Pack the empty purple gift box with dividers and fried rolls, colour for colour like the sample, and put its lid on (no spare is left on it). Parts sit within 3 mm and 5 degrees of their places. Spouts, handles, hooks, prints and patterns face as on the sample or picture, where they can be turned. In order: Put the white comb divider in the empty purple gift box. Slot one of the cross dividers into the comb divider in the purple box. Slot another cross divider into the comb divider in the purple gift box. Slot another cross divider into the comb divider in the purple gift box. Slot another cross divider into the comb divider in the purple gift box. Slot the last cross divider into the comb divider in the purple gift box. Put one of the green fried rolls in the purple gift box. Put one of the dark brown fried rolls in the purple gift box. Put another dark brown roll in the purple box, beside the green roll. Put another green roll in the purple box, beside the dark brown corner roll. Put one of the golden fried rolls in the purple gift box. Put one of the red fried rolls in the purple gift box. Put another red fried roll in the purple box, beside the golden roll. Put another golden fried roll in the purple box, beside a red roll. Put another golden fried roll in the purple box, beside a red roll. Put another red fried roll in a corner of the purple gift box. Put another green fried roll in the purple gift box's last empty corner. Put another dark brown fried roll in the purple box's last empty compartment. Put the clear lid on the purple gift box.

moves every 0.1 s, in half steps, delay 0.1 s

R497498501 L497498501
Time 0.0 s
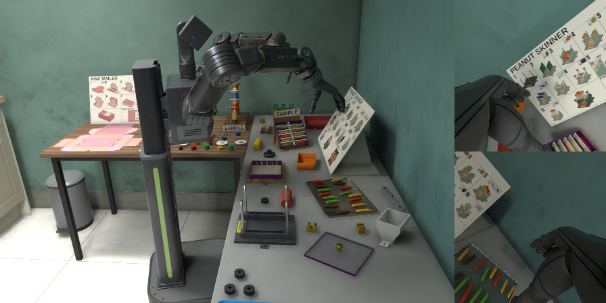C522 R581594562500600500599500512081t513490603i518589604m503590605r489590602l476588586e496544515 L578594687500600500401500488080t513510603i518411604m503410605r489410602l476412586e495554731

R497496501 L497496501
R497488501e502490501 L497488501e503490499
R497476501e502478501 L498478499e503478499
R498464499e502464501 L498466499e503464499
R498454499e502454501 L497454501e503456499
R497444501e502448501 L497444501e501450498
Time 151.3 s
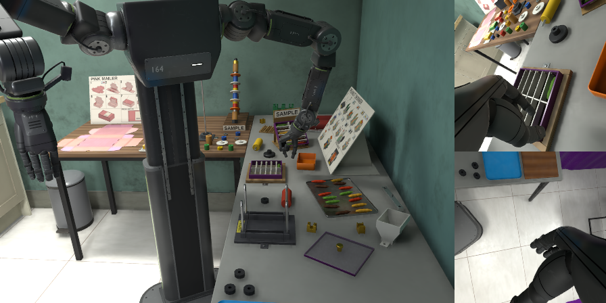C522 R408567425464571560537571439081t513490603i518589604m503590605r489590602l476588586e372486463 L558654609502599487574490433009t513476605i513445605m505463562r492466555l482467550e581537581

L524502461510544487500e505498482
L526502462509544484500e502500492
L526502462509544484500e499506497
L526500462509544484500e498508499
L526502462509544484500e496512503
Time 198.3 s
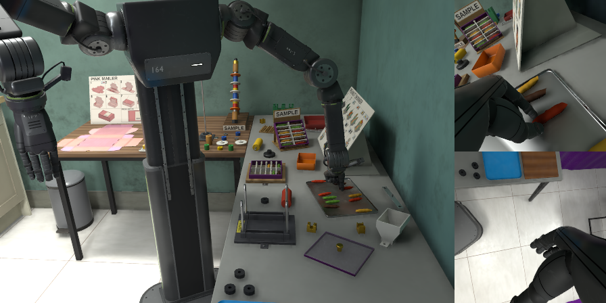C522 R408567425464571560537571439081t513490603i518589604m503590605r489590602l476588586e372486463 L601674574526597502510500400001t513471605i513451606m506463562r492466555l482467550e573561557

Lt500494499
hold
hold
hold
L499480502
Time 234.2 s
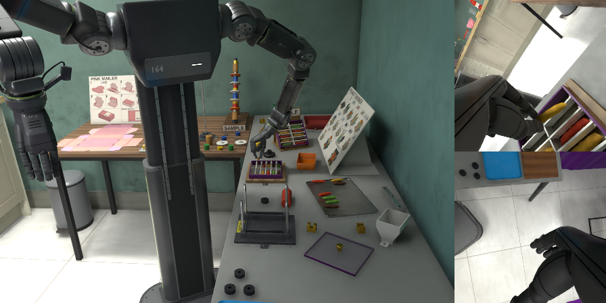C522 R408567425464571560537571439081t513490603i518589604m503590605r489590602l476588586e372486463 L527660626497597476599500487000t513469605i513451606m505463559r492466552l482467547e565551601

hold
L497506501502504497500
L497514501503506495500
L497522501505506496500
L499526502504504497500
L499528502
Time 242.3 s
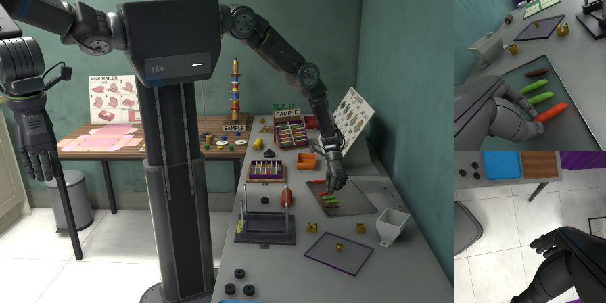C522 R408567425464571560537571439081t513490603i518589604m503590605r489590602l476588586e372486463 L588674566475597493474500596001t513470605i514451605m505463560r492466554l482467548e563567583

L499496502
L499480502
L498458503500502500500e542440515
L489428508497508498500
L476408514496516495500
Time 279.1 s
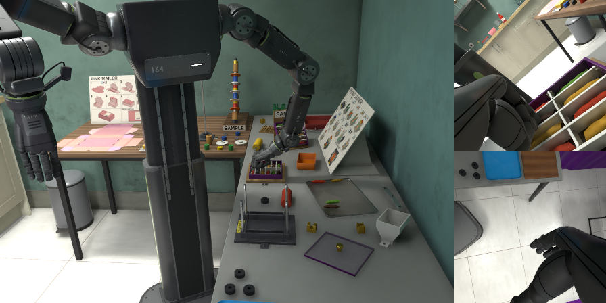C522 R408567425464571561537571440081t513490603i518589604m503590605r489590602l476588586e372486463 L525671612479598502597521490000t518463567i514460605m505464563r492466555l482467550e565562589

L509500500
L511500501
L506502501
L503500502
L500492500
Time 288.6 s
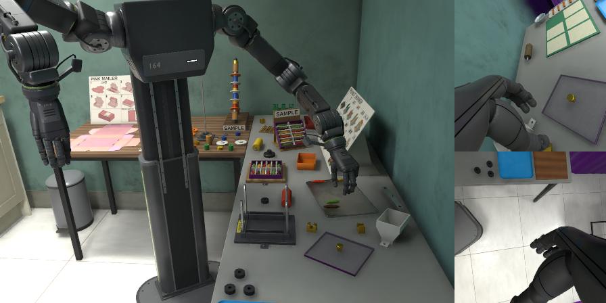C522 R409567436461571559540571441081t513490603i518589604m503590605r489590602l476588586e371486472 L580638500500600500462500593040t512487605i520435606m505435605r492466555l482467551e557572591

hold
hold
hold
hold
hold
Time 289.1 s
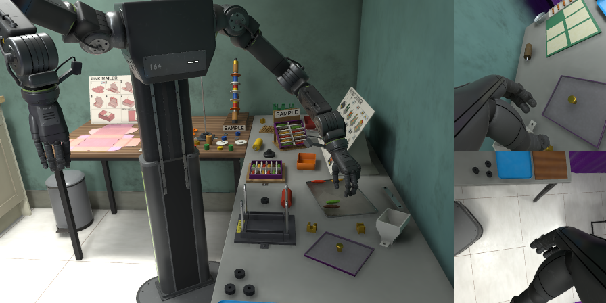C522 R409567437461571558540570441081t513490603i518589604m503590605r489590602l476588586e371486472 L580637501500600500462500593040t512487605i520435606m505435605r492466555l482467551e557571592

hold
hold
hold
L492508489
L488524468500502500500
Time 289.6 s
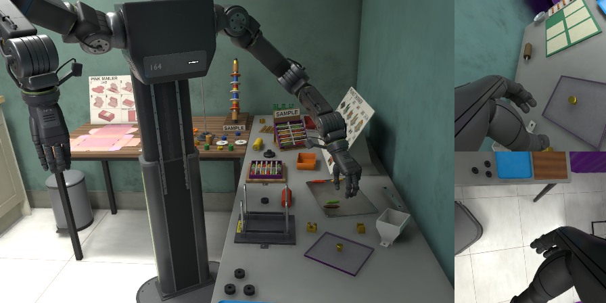C522 R409568436461571559540571441081t513490603i518589604m503590605r489590602l476588586e371486472 L580638500500600500462500593040t512487605i520435606m505435605r492466555l482467551e557571592

L480546438
L473560421500504500500
L472566420
L475566431498504499500
L482560455
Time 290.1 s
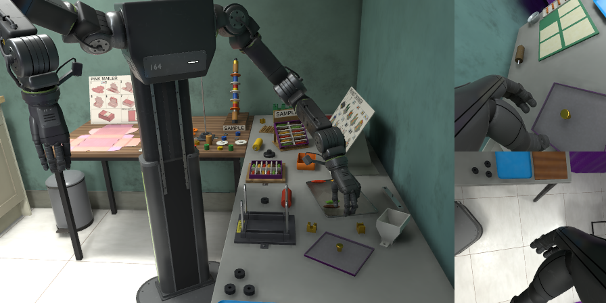C522 R409568436461571559540571441081t513490603i518589604m503590605r489590602l476588586e371486472 L576649486499600501464499593040t512487605i520435606m505435605r492466555l482467551e550580574

L490552474
L494532490
L497516496
hold
hold
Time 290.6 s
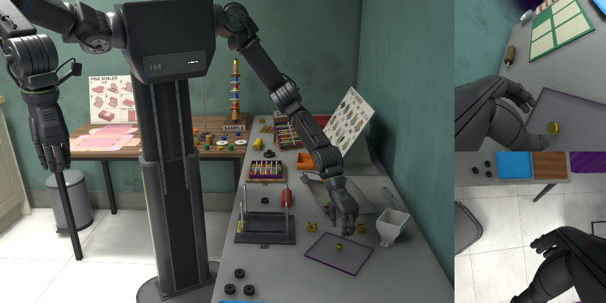C522 R409568436461571559540571441081t513490603i518589604m503590605r489590602l476588586e371486472 L574658481499600500465500594040t512487605i520435606m505435605r492466555l482467551e547582568

hold
L499516502
L499534502
L501548503
L501550503
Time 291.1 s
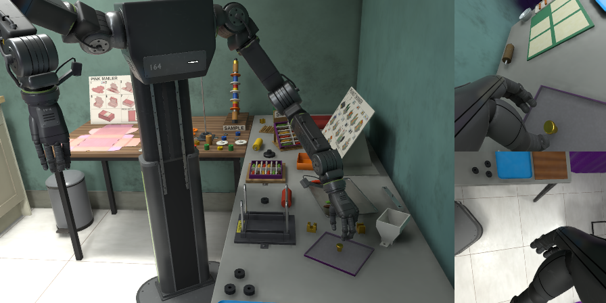C522 R409568436461571559540571441081t513490603i518589604m503590605r489590602l476588586e371486472 L574662481499600500465500594040t512487605i520435606m505435605r492466555l482467551e546582566

L501546503
L499538502
L499524502
hold
hold
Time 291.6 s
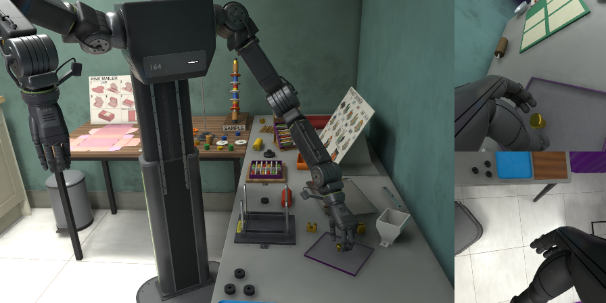C522 R409568436461571559540571441081t513490603i518589604m503590605r489590602l476588586e371486472 L574670481500600500465500594040t512487605i520435606m505435605r492466555l482467551e544583559

Lt500497500i500503500m500503500
Lt500495500i500506500m500505500
Lt500495500m500505500
Lt500495500i500506500m500505500
Lt500495500i500506500m500505500
Lt500495500i500506500m500505500
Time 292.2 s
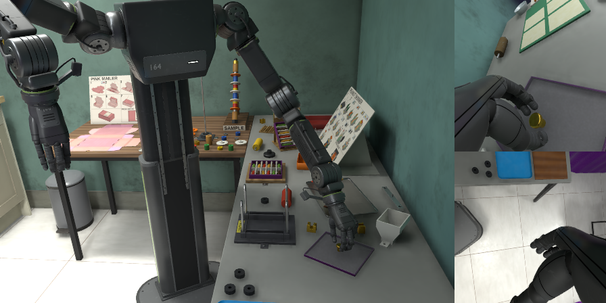C522 R409568436461571559540571441081t513490603i518589604m503590605r489590602l476588586e371486472 L574671481500600500465500594029t513482605i520441606m505440605r492466555l482467551e544583558

Lt500495500i500506500m500505500
Lt500495500i500506500m500505500
Lt500495500i500506500m500505500
Lt500494500i500507500m500505500
Lt500497499i500503499m500501499
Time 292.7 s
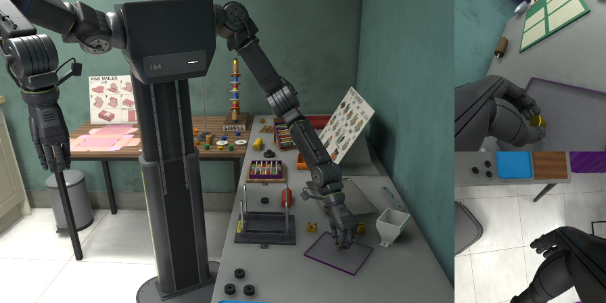C522 R409568436461571559540571441081t513490603i518589604m503590605r489590602l476588586e371486472 L574670481500600500465500594014t513476605i520450606m505448606r492466555l482467551e544583558

Lt501491497i499504498m500503498l500500499
Lt501485495i498506497m500505497r500500498l501500498
Lt502482494i498508497m500507497
Lt502484495i498509497r500500497l501500498
Ll501500498
Lr500500498
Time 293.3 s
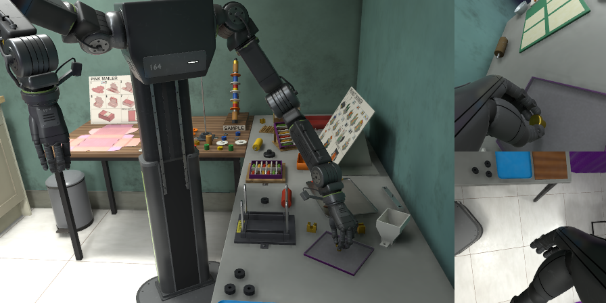C522 R409568436461571559540571441081t513490603i518589604m503590605r489590602l476588586e371486472 L574670481500600500465500594012t513474604i520451606m505449605r492466553l483467548e544583558

Lr500500498l500500498
hold
Lr500500498l500500498
L499496502
L500478500r500499498l500499498
L503456499
L507420499
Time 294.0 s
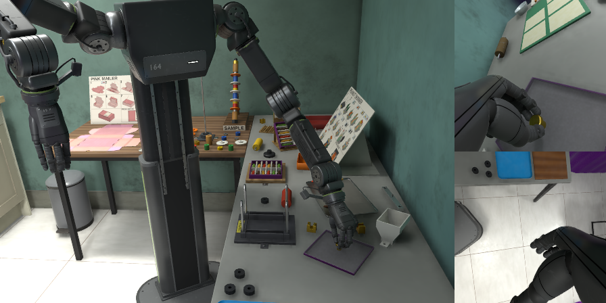C522 R409568436461571559540571441081t513490603i518589604m503590605r489590602l476588586e371486472 L574669481500600500465500594012t513474605i520451606m505449605r492466549l482467544e544583559

L511394501498502499500
L515378515498504499500r499499499l500499499
L517380535500508500500
L523400566500514500500
L525428594502518501500
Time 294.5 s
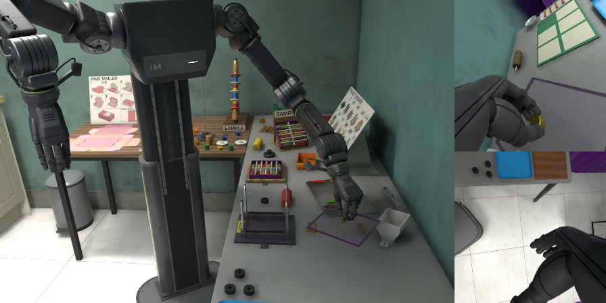C522 R409568436461571559540571441081t513490603i518589604m503590605r489590602l476588586e371486472 L577646484501600500468501595012t513474605i520451606m505449605r491465548l482465543e551579573

L525460615502522501500
L525482627501522503500
L525494631499524502500
L524498633499524502500
L524500633502524501500
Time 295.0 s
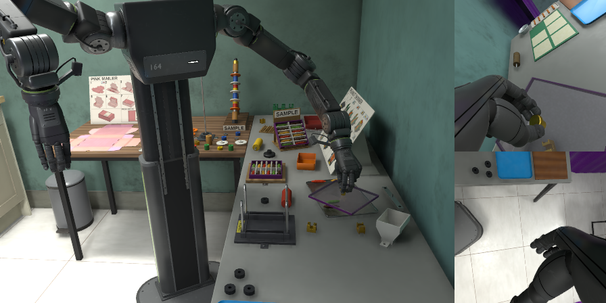C522 R409567436461571559540571441081t513490603i518589604m503590605r489590602l476588586e371486472 L583639509500600500484501599012t513474605i520451606m505449605r491465547l482465543e563563595

L521500634502522501500
L516500635502522501500
L510500634500522500500
L499500632500524500500
L490498632500526500500
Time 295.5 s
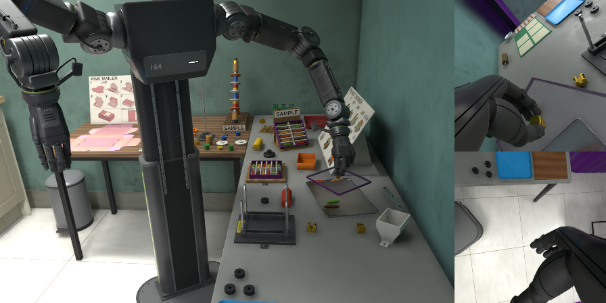C522 R409568436461571559540571441081t513490603i518589604m503590605r489590602l476588586e371486472 L586639537500600500501500600012t513474605i520451606m505449605r491465547l482465543e568544607

L479498635500526500500
L469498634501526498500
L457498630501524498500
L447498624501524498500e405516575
L438500619500524500500e392526570
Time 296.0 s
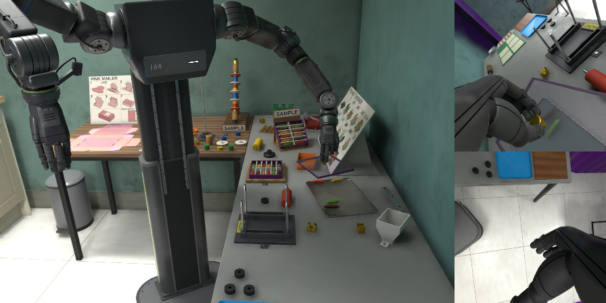C522 R409567436461571559540571441081t513490603i518589604m503590605r489590602l476588586e371486472 L579638568500600500523500597012t513474605i520451606m505449605r491465547l482465543e550544630

L428500616502524501500e381532561
L418502610502524501500e378530551
L412502604502524501500e375528540
L408502599502524501500e373526530
L406502598502522501500e375524519
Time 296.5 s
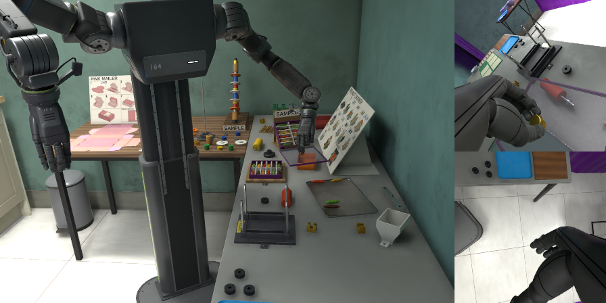C522 R409567436461571559540571441081t513490603i518589604m503590605r489590602l476588586e371486472 L564638589500600499539501592012t513474605i520451606m505449605r491465547l482465543e529549640

L404502598502522501500e382512514
L403506595502522501500e395506508
L404514593502522501500e406504500
L408530591503522502500e422506495
L420558577503518502500e456516489
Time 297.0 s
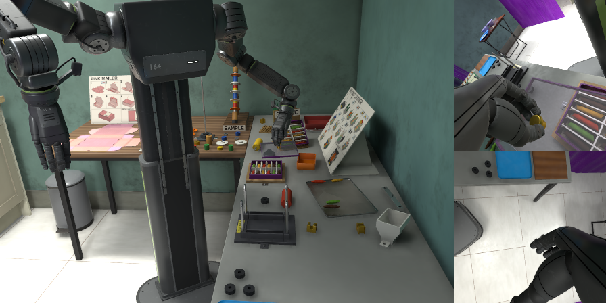C522 R409567436461571559540571441081t513490603i518589604m503590605r489590602l476588586e371486472 L544639610501600499554500584012t513474605i520451606m505449605r491465547l482465543e504552643

L439582560503514502500
L463586534502508501500
L481572517
L493546505502502501500
hold
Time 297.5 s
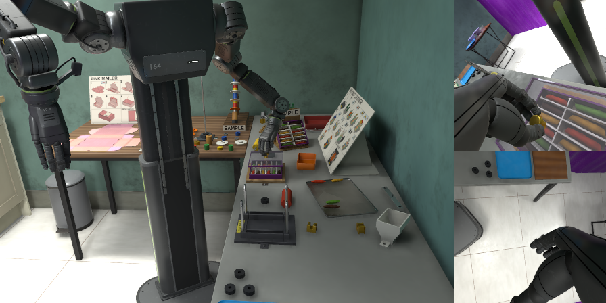C522 R409567436461571559540571441081t513490603i518589604m503590605r489590602l476588586e371486472 L534655620500600500561500579012t513474605i520451606m505449605r491465547l482465543e499558639

hold
hold
hold
L500508500
L500518500499498502500
